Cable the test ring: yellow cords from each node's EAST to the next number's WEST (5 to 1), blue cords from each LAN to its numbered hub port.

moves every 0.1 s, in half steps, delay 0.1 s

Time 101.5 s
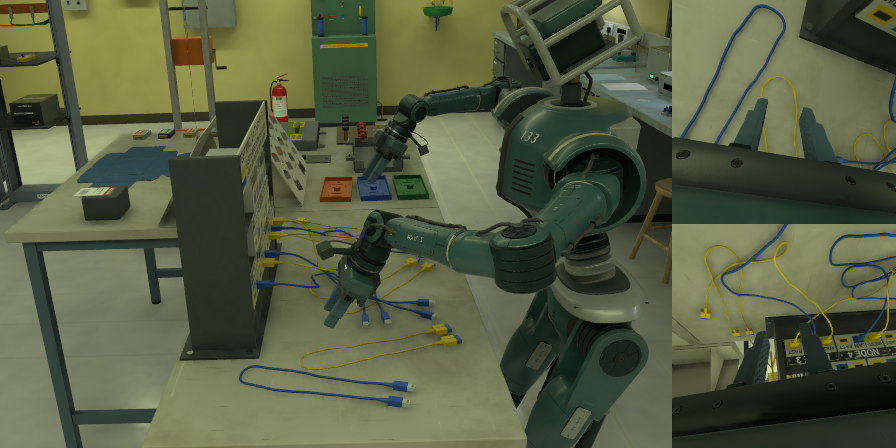C522 R516646689444582485526501403035e613602732 L494670544457589512494484599037e563609478

L585538539505486436500e469520530
L585524541505488440500
L585512541505492442500
L581500539506496446500
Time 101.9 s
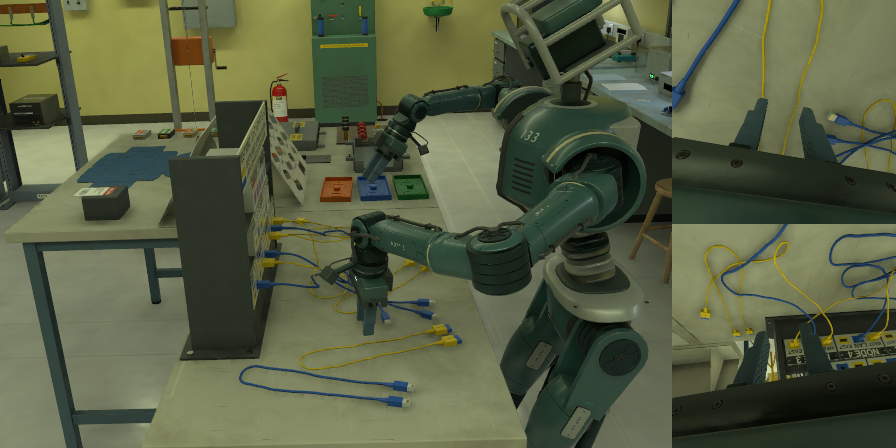C522 R516646689444582485526501403035e613601732 L512678552499599514476486596037e557613485

L575492536506498448500
L567484534504498452500
L560480531503500458500
L552478526503502462500
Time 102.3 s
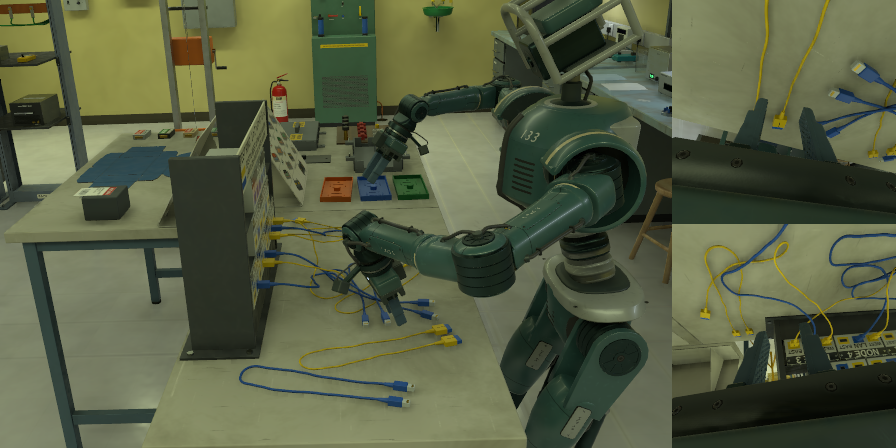C522 R516646689444582485526501403035e613601732 L528677560535592518469493595037e552616490

L546478524505504466500
L539476519504504470500
L531478517504504474500
L523482512502502480500
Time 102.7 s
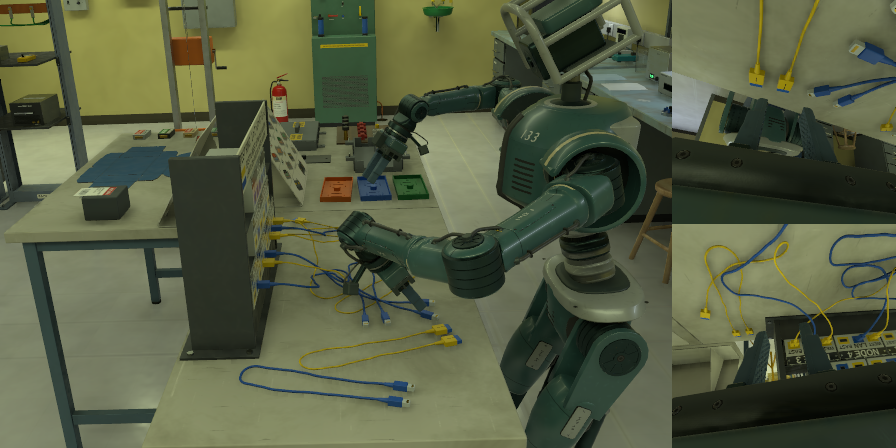C522 R516646689444582485526501403035e613601732 L538672566558579520470498595037e550618494

L519486510501502484500
L514490505503502490500
L508494503502502494500
L502498500500500498500
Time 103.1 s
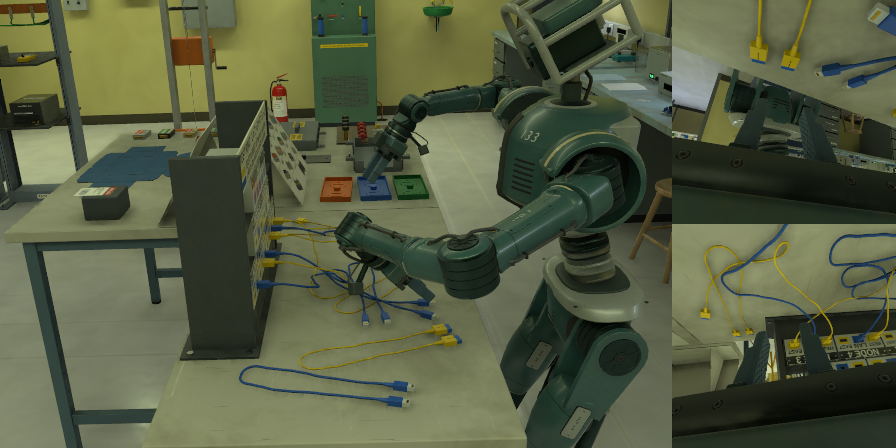C522 R516646689444582485526501403035e613601732 L542668568567571520472500596037e548620496

hold
hold
L500512500500500500497
L500528500
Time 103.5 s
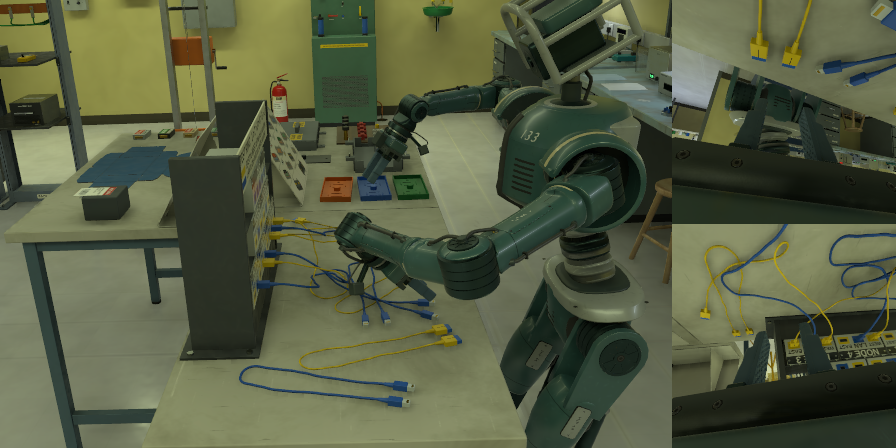C522 R516646689444582485526501403035e613601732 L543668568568571520472500596037e548620496

L500544502
L500552500
L500548500
L500536500
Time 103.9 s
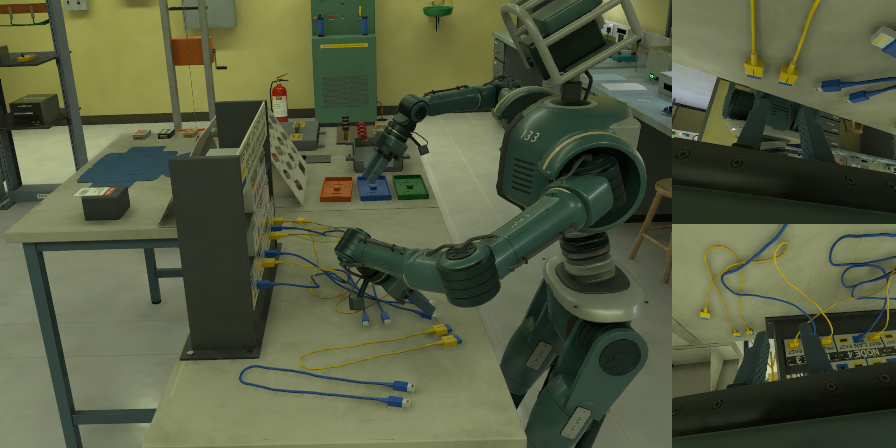C522 R516646689444582485526501403035e613601732 L543677568568571520472500596034e549624497

L500518500
L500506500
hold
hold
L506506502500500500497
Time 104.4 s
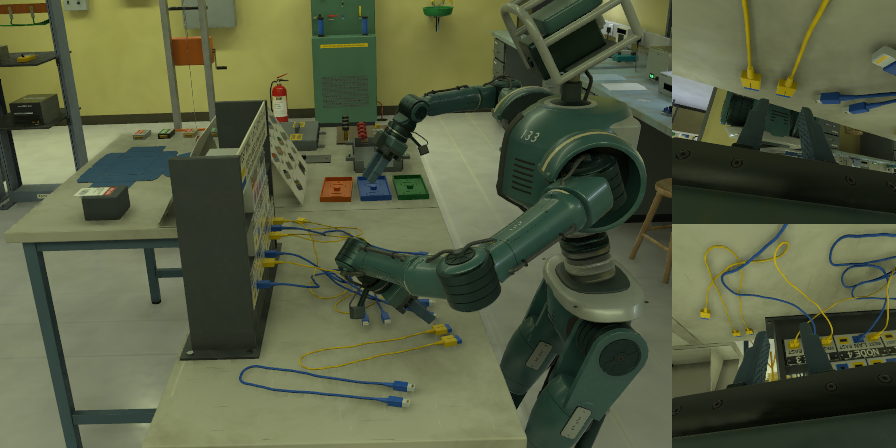C522 R516646689444582485526501403035e613601732 L543681568568571520472500596034e549626498

L514512505500502500500
L523524508
L529532510
L527536508
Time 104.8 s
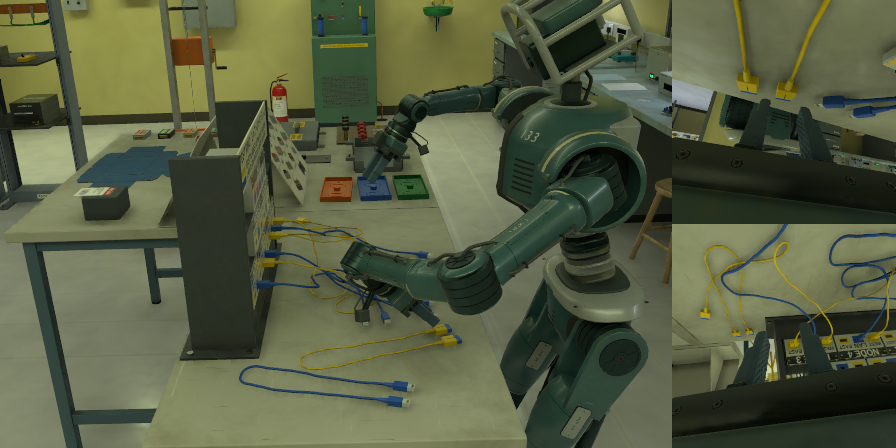C522 R516646689444582485526501403035e613601732 L546685569568571520472500596031e549627498

L520530506500502500500
L510522503
L502512502
L500506500
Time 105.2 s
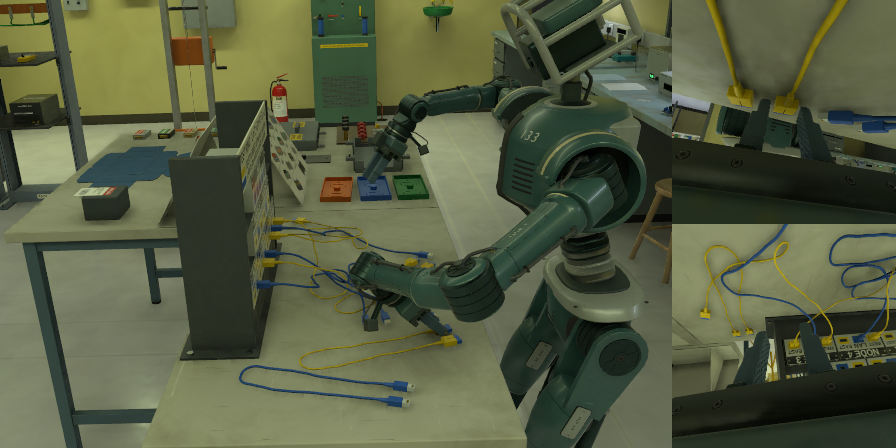C522 R516646689444582485526501403035e613601732 L550690570568571519473500596031e551631498

hold
hold
L500500500500500500469
hold
hold
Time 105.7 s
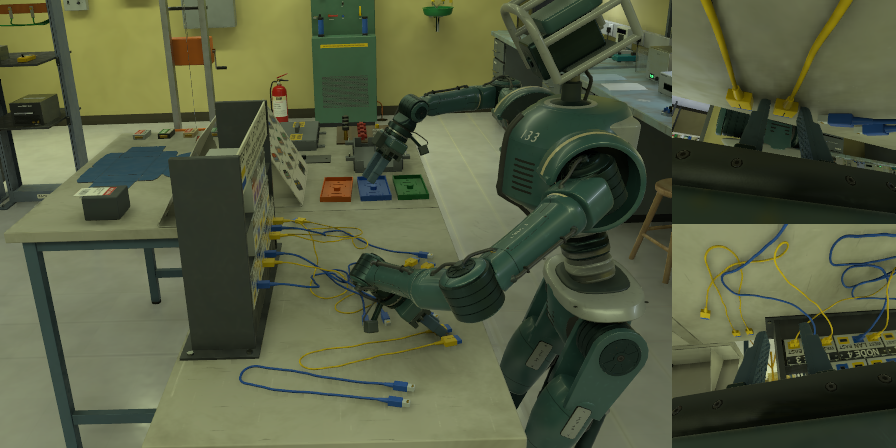C522 R516646689444582485526501403035e613601732 L550691570568571519473500596031e551631499

hold
hold
hold
L500492500
L500480500
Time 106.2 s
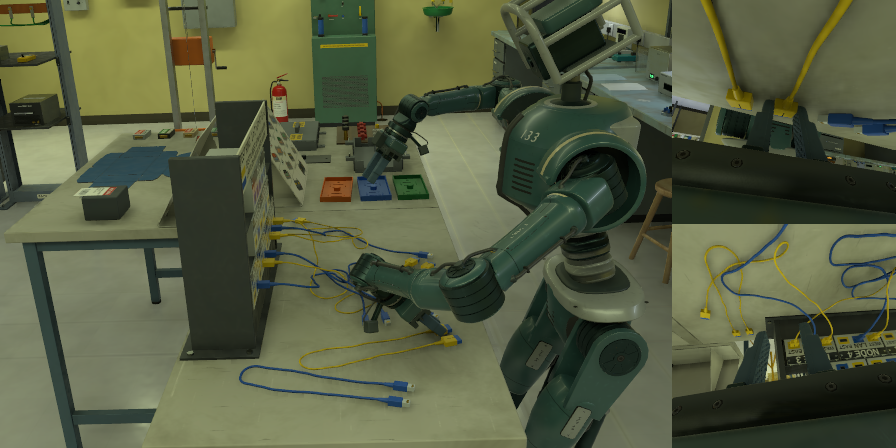C522 R516646689444582485526501403035e613601732 L550691570568571519473500596023e551631499

L500460500
L500444500500498500500e495472490
L494434502500492500500e497466484
L488432503500482498500
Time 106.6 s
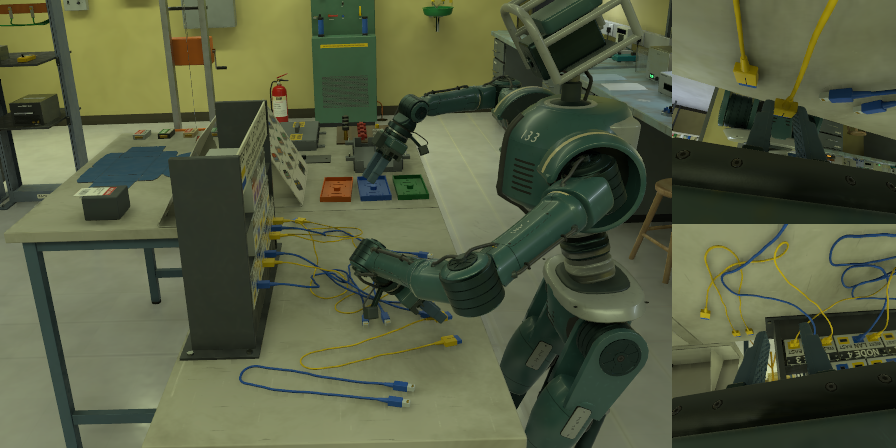C522 R516646689444582485526501403035e613601732 L550681570568571520472500596023e550628497

L475444506500468498500
L463460507500456500500
L453478508500446500500
L447488508502440500500
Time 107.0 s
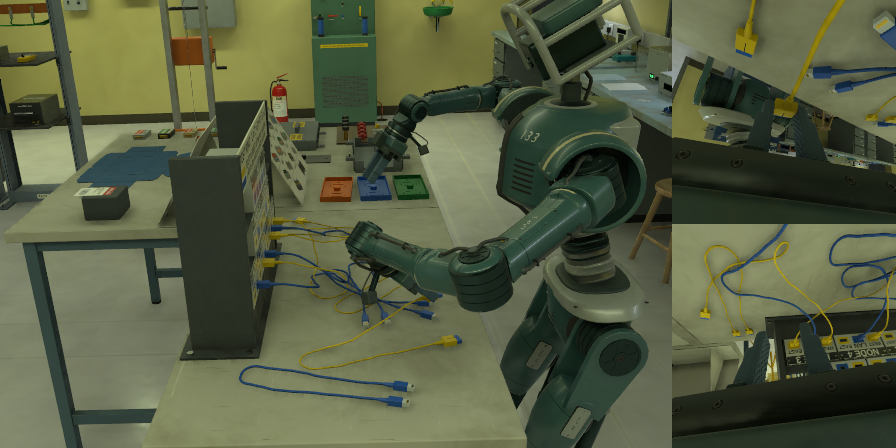C522 R516646689444582485526501403035e613601732 L544671572560571536449500586023e552623492

L443494507502436500500e529490466
L441494507500436500500
L441494507500436500500
L441494505500436500500
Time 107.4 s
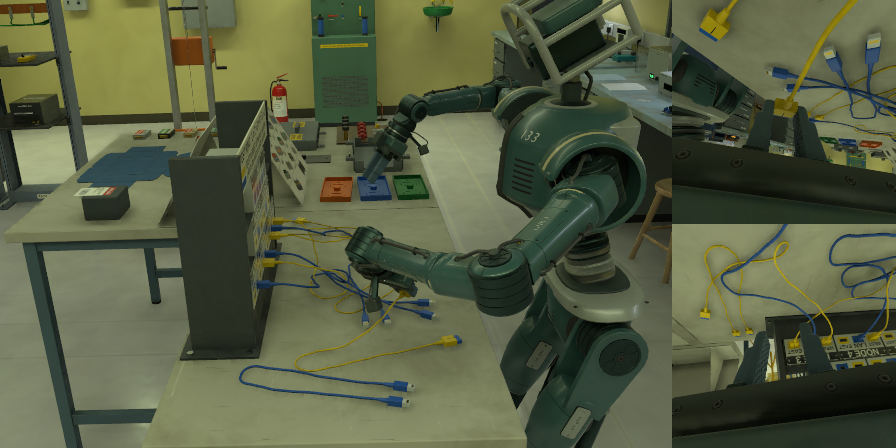C522 R516646689444582485526501403035e613601732 L531669573538571559415500553023e558621485

L442494503502436500500
L440494501502436500500
L442494501500436500500e515482483
L442492501500436500500
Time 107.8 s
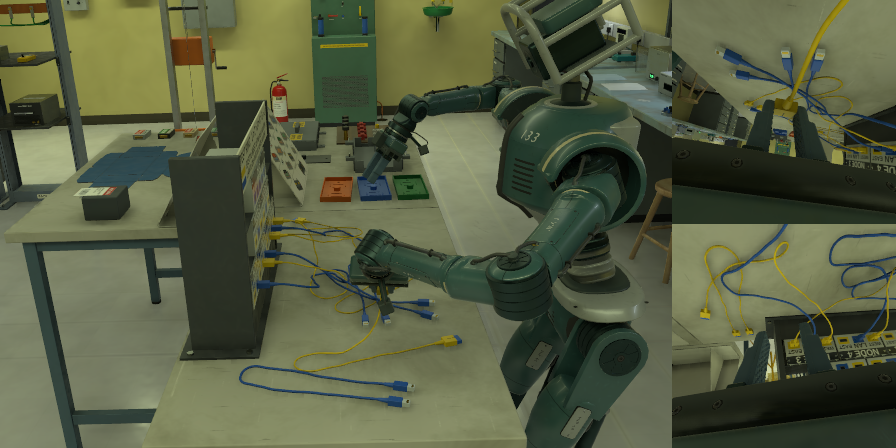C522 R516646689444582485526501403035e613601732 L519668574506571570400500509023e564620480

L440492499500436500500
L440492497500436500500
L442494495500436500500
L444492495500436500500
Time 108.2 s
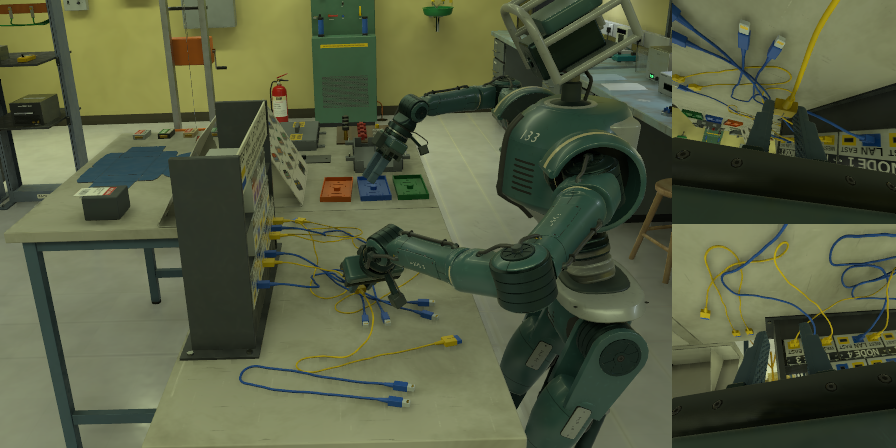C522 R516646689444582485526501403035e613601732 L506667574474571565407500463023e565616478

L444494495502436498500
L442494493502436498500
L441494491500434500500
L443492489500434500500
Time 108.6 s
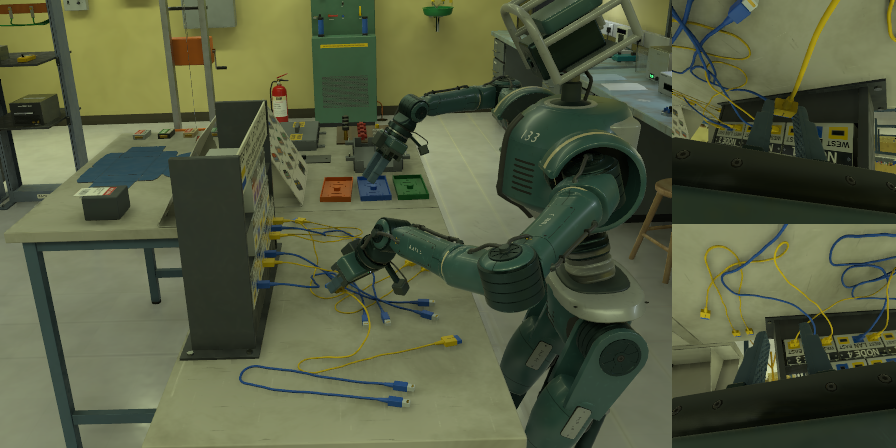C522 R516646689444582485526501403035e613601732 L494666572448572546434500425023e561618481

L445494489500434500500e460520545
L447494488500436500500e455516555
L447496490502440500500e457514557
L447498492502448500500
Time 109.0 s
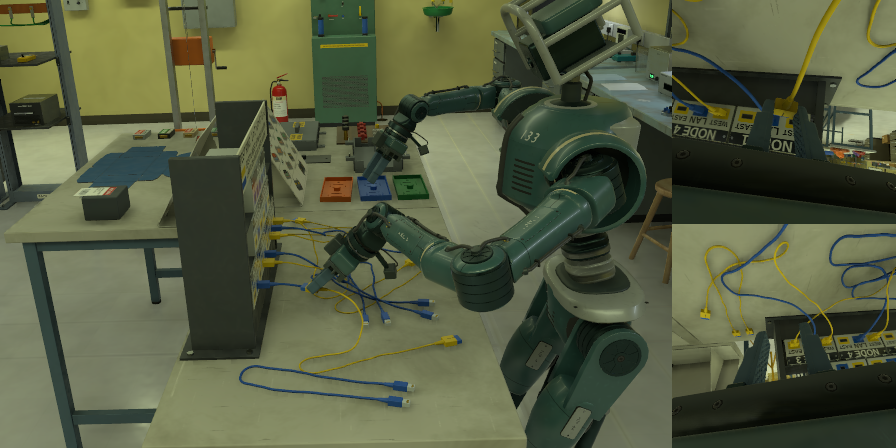C522 R516646689444582485526501403035e613601732 L483664570432571517475500403023e553622491

L444502493500462500500
L442506495500476500500
L444510497500488500500
L452510500
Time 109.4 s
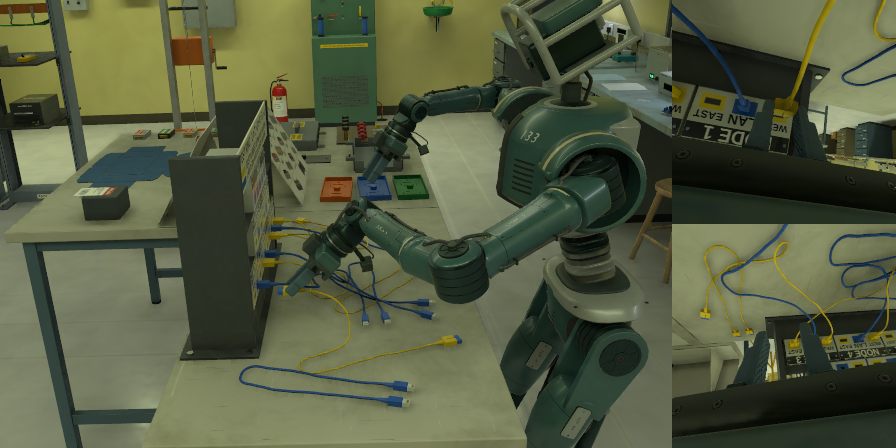C522 R516646689444582485526501403035e613601732 L470665568430571500500500400023e546624502

L466506501
L478504500
L490502501
hold
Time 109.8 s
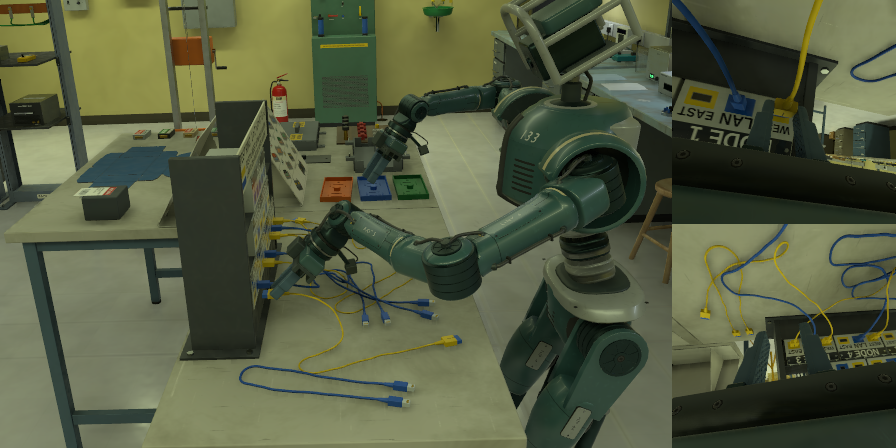C522 R516646689444582485526501403035e613601732 L464667568430571499501500400023e544625506

L500500500
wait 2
L494504503
L487508507498498500500
L487506507
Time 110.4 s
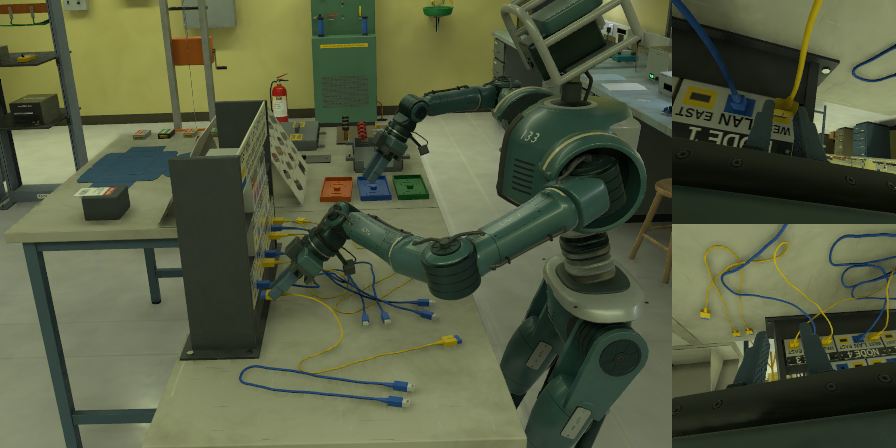C522 R516646689444582485526501403035e613601732 L463667569430571499501500400023e543625506

L490502503
L488498499
L488498499
L486500501
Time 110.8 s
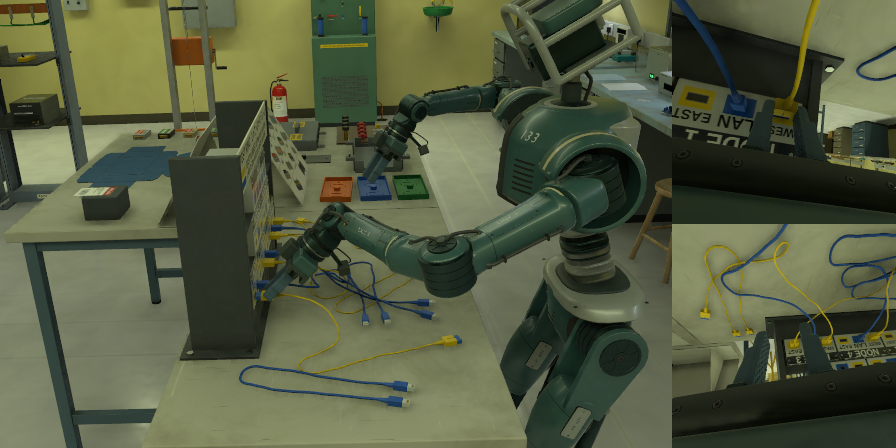C522 R516646689444582485526501403035e613601732 L460668569430571498501499400023e542625509

L482502501e493492509
L480502500500500500500
L478504498
L476504498
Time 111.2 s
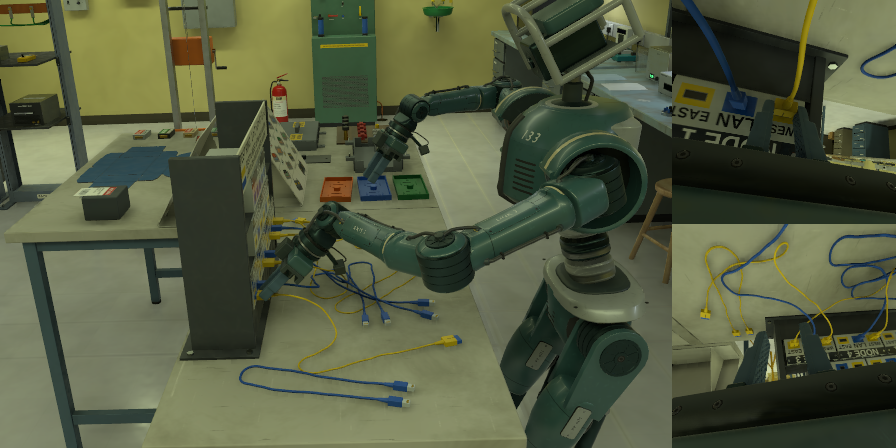C522 R516645689444581485526501403035e613601732 L458668570431572498501499400023e541624511

L478506498
hold
hold
L490502497
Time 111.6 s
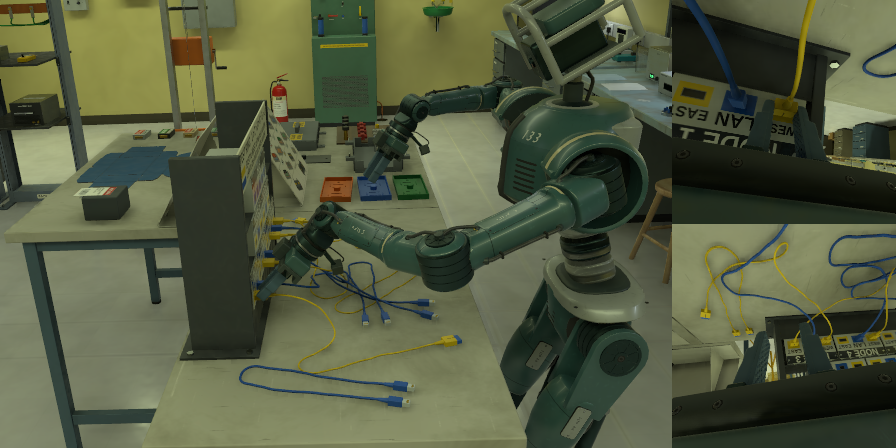C522 R516645689444581485526501403035e613601732 L457668570431572498501499400023e541624511

L496502498
L498500498
hold
hold
L498500500
L500500498500500500512
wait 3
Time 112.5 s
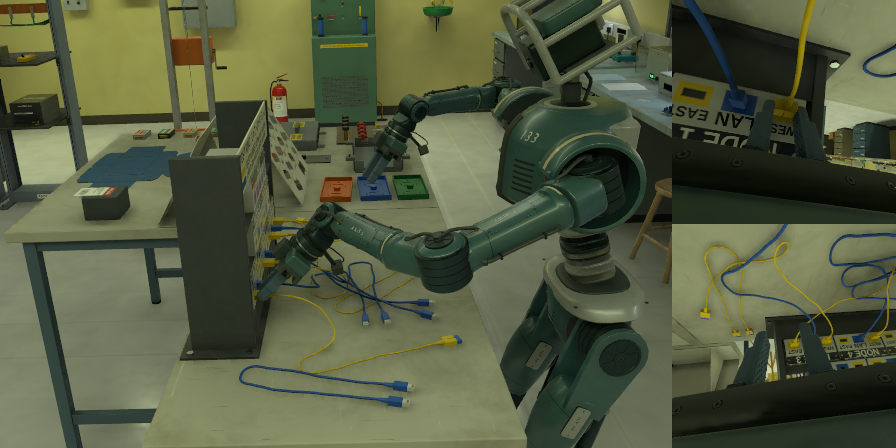C522 R516646689444582485526501403035e613601732 L457668570430572499501499400023e541624511

hold
hold
L502500502
hold
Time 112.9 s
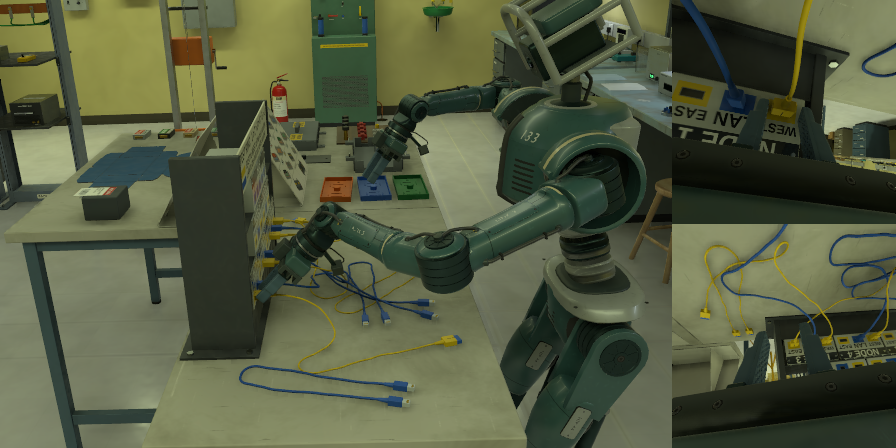C522 R516646689444582485526501403035e613601732 L457668569430572498501499400035e541624510

hold
L502494500
L508488501
L524480500
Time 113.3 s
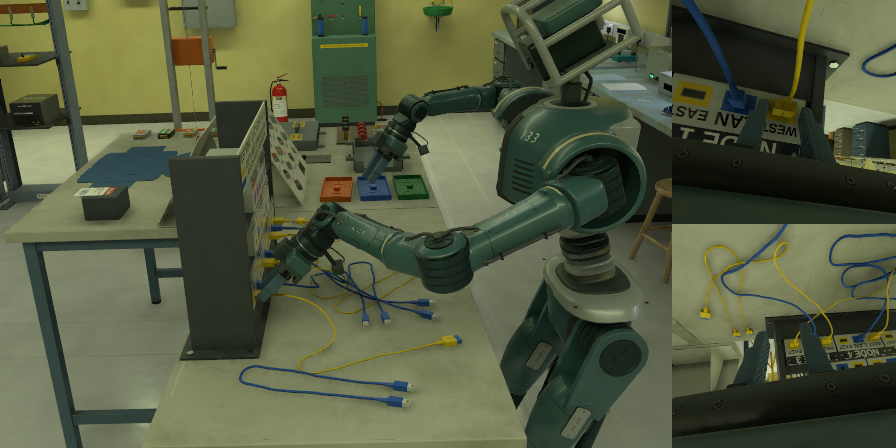C522 R516646689444582485526501403035e613601732 L457667569430572498501499400035e541624510

L542476499
L566476505500504500500
L583482517500512500500e517492463
L591494538500526500500
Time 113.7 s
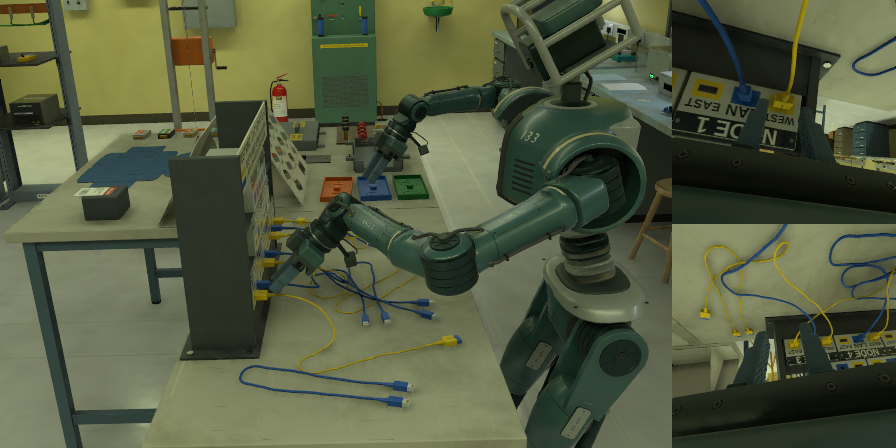C522 R516646689444582485526501403035e613601732 L466663570430572499500499400035e543623506

L590506557500542500500
L582518581500560500500
L574524598500572500500e505504492
L572526606500578500500e496496504
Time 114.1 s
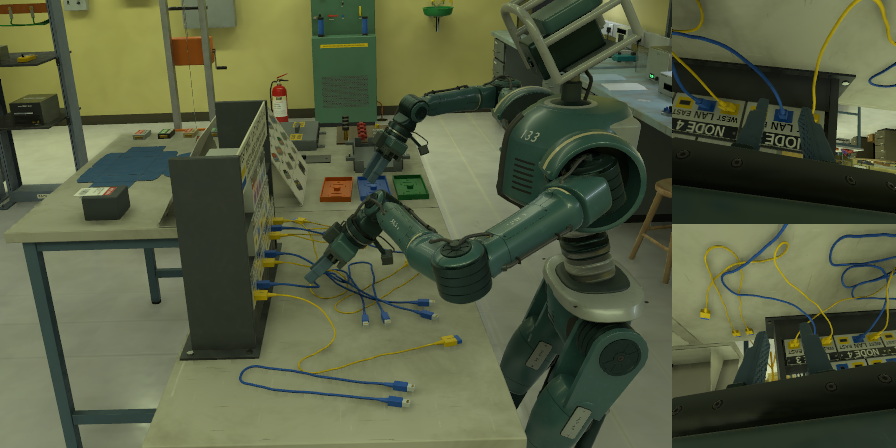C522 R516646689444582485526501403035e613601732 L485663582433571520471499404035e547624500

L572524606500580502500
L574524604500580502500
L576526605500580500500
L576526603500578500500
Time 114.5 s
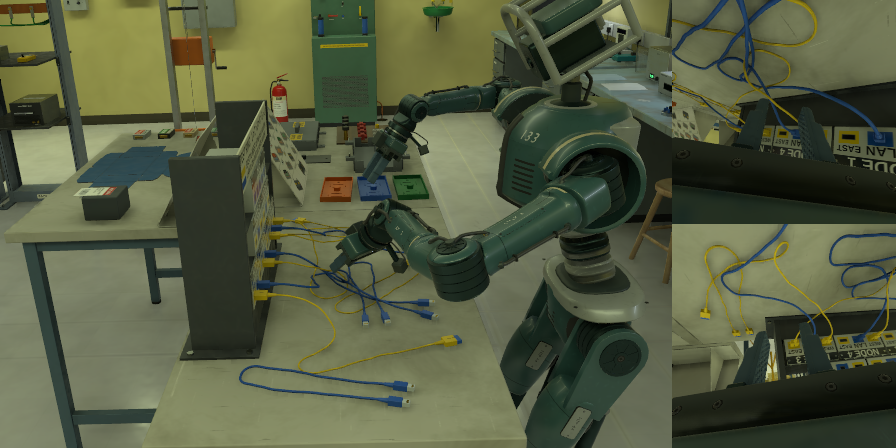C522 R516646689444582485526501403035e613601732 L500669604454571553424499436035e545623503

L576526599502578500500
L576526597500580500500
L577526595500580500500
L579526593500578500500
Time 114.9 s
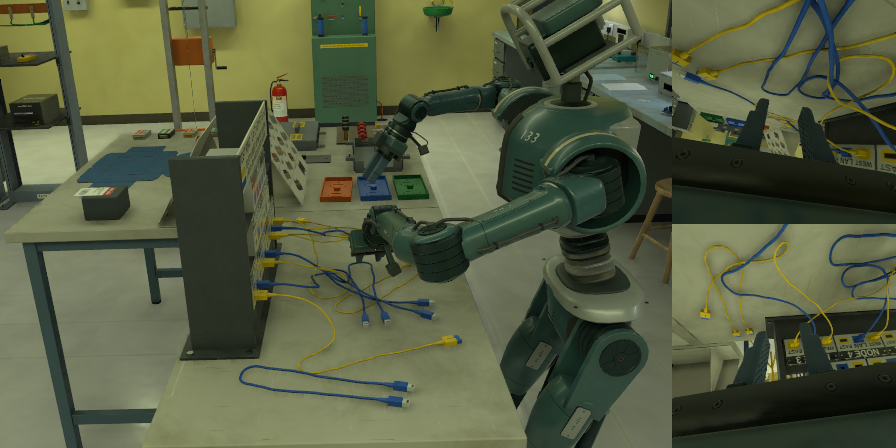C522 R516646689444582485526501403035e613601732 L516674625491571570401499488035e538621515

L579526589500578500500
L572522578502572500500
L561518565502562500500
L544514546500544500500
